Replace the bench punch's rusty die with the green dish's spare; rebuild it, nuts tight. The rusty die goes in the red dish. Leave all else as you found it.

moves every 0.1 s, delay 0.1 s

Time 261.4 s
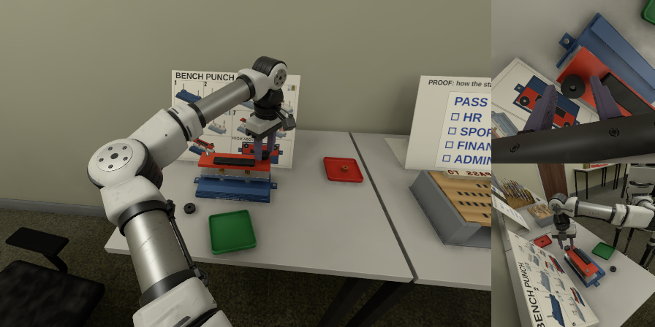C540 R514604383500600500432499427051e453563320 E505540

R498483498500495500500e500477494
R487479492500485500500e491477487
R475481485500472500500e481483480
R464488479500459499500e471487471
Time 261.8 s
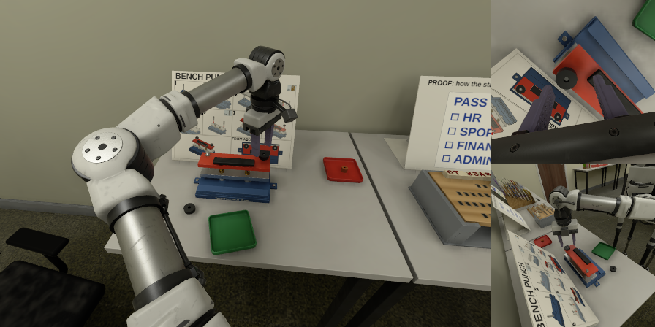C540 R510597381500600500445500417052e452557317 E505540

R458496475500451500500
R456501475500447500500
R458505476499446500500e470495464
R461508476499445499500e473500466
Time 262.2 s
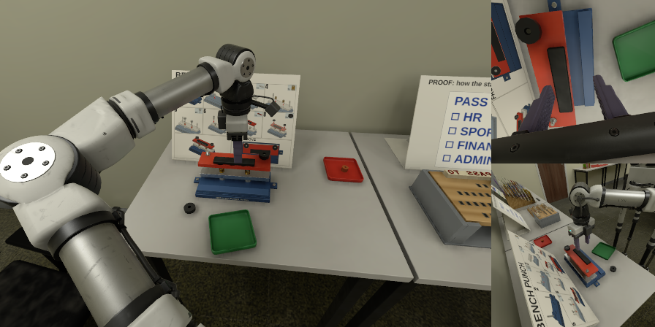C540 R493595371500600501514501401052e439551303 E505540

R462510477499445500500e475499464
R461513477500446500500
R461516478500446500500
R462522478500446500500
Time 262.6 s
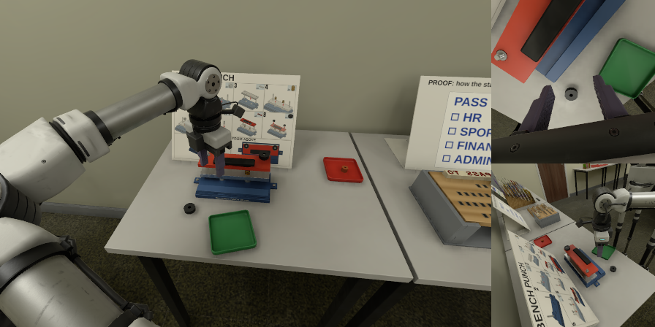C540 R476600360500600500581500441052e428550288 E505540

R464526479499448500500
R472527483499458500500
R481526489500470500500
R491520494500482500500
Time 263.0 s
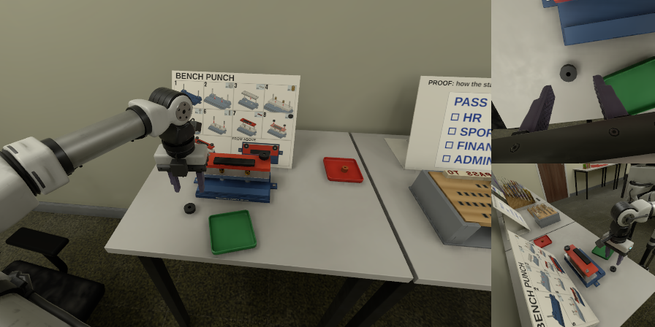C540 R463611352500600500600500504052e422550274 E505540

R496513498500489500500
R499506500
R500502500
hold
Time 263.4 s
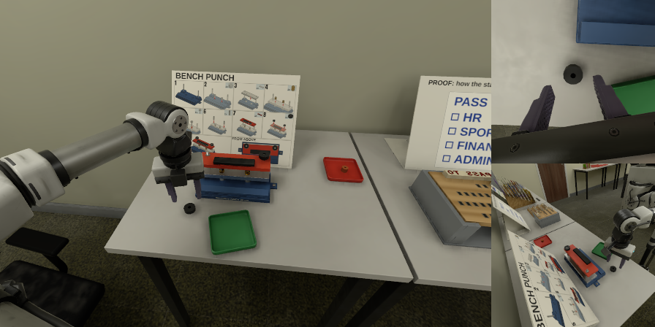C540 R462616351500600500598500519052e421551271 E505540

hold
R500509500500500500494
R500519500
R500523500
R500521500
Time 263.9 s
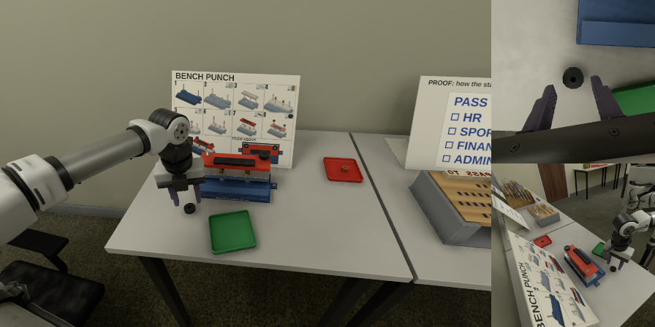C540 R462621351500600500598500518046e421553272 E505540

R500516500
R500510500
R500505500
hold
